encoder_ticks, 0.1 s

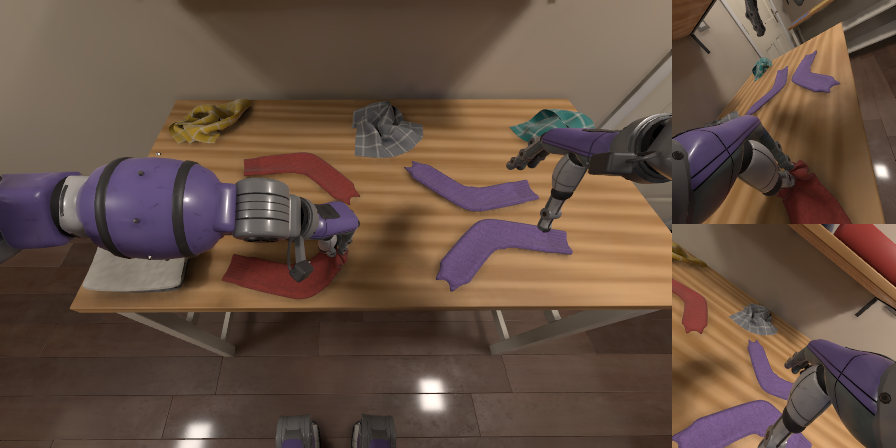R joints 121 88 -102 136 56 -63 57, 421 -295 982, 0 0 -100, 100 -1 0, 96, tips 15 -12 123, 21 106 124, 4 106 125, -13 107 122. L joints 92 39 -98 120 38 -49 41, 401 -4 836, 1 -1 -100, -59 81 -1, 0, tips 15 -36 125, 22 -49 125, 3 -46 124, -12 -47 122. Torso joints 438. Base. Head 0 57. Camera 154 0 1307, 54 0 -84, 0 -100 0
3428,3048,890,3594,2682,1333,2697,96,15,-12,123,21,106,124,4,106,125,-13,107,122,3090,2496,931,3416,2479,1490,2519,0,15,-36,125,22,-49,125,3,-46,124,-12,-47,122,438,0,0,2048,2047,2699

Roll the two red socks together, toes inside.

3428,3048,890,3594,2682,1333,2697,96,15,-12,123,21,106,124,4,106,125,-13,107,122,3129,2518,942,3430,2552,1487,2493,0,20,-73,106,18,-28,114,6,-37,119,-12,-48,122,438,0,0,2048,2047,2698
